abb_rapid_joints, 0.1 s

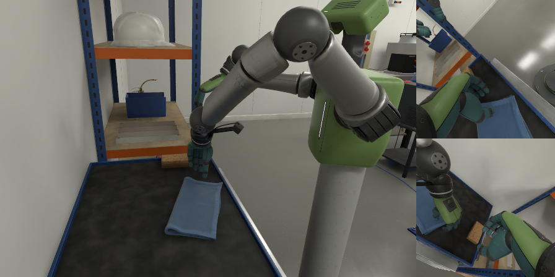R joints 91 21 -70 112 61 -93 63, 490 33 213, 5 1 -100, 93 36 5, 31, tips 15 24 124, 21 70 125, 4 69 125, -13 70 122, -28 72 109. L joints -47 148 23 108 -13 27 105, 485 163 49, -1 7 -100, -21 98 7, 34, tips 15 -22 124, 21 -71 125, 4 -71 125, -13 -72 122, -27 -74 109. Camera 381 948 464, 11 -93 -35, -99 -13 3
T_ROB_R: MoveAbsJ [91.2,20.9,-69.7,111.8,61.5,-93.4,63.5], vmax, fine, tool0;
T_ROB_R: g_MoveTo 30.5;
T_ROB_R: Set_thumb [15.0,23.9,124.2];
T_ROB_R: Set_index [21.0,69.7,125.0];
T_ROB_R: Set_middle [4.0,69.0,125.4];
T_ROB_R: Set_ring [-12.6,69.8,121.8];
T_ROB_R: Set_little [-27.6,71.7,109.0];
T_ROB_L: MoveAbsJ [-47.3,147.9,23.0,108.1,-12.6,26.7,105.4], vmax, fine, tool0;
T_ROB_L: g_MoveTo 34.0;
T_ROB_L: Set_thumb [14.7,-22.2,124.2];
T_ROB_L: Set_index [21.2,-71.2,125.3];
T_ROB_L: Set_middle [4.2,-71.2,125.5];
T_ROB_L: Set_ring [-12.6,-71.9,121.6];
T_ROB_L: Set_little [-27.5,-73.7,109.1];

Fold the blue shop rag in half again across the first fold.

T_ROB_R: MoveAbsJ [91.2,21.3,-69.5,111.6,61.9,-93.4,62.8], vmax, fine, tool0;
T_ROB_R: g_MoveTo 30.6;
T_ROB_R: Set_thumb [15.2,23.5,124.1];
T_ROB_R: Set_index [20.9,69.9,125.0];
T_ROB_R: Set_ring [-12.6,69.8,121.9];
T_ROB_R: Set_little [-27.6,71.5,108.9];
T_ROB_L: MoveAbsJ [-48.0,147.6,23.8,107.7,-13.5,27.0,105.3], vmax, fine, tool0;
T_ROB_L: Set_thumb [14.8,-22.0,124.2];
T_ROB_L: Set_middle [4.2,-71.2,125.4];
T_ROB_L: Set_ring [-12.5,-71.1,121.6];
T_ROB_L: Set_little [-27.4,-73.3,109.1];
